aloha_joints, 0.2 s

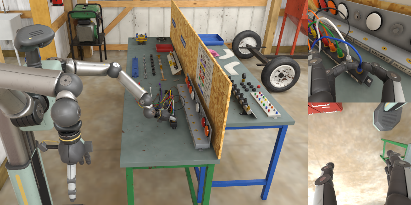R joints 7 143 -18 94 -77 52 -2, 340 -593 435, 0 0 -100, 0 100 0, 126, tips 0 -75 145, 23 74 147, 0 74 147, -23 74 147. L joints 79 29 -111 72 -42 -62 -112, 764 312 66, 73 50 -47, 57 -82 1, 5, tips 0 13 128, 23 -98 133, 0 -10 130, -23 -103 129. Torso joints 821. Base. Camera 537 -1236 1057, 5 87 -49, 100 -6 0
[1.372, 0.498, -1.931, 1.262, -0.735, -1.079, -1.958, 0.04, 0.000, 0.013, 0.128, 0.023, -0.098, 0.133, 0.000, -0.010, 0.130, -0.023, -0.103, 0.129, 0.117, 2.500, -0.322, 1.642, -1.350, 0.910, -0.039, 1.00, 0.000, -0.075, 0.145, 0.023, 0.074, 0.147, 0.000, 0.074, 0.147, -0.023, 0.074, 0.147, 0.821, 0.000, 0.000, 0.000]

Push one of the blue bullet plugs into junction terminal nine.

[1.365, 0.490, -1.944, 1.246, -0.718, -1.071, -1.962, 0.05, 0.000, 0.013, 0.129, 0.023, -0.102, 0.129, 0.000, -0.011, 0.131, -0.023, -0.103, 0.129, 0.113, 2.501, -0.319, 1.641, -1.349, 0.910, -0.036, 1.00, 0.000, -0.075, 0.145, 0.023, 0.074, 0.147, 0.000, 0.074, 0.147, -0.023, 0.074, 0.147, 0.821, 0.000, 0.000, 0.001]
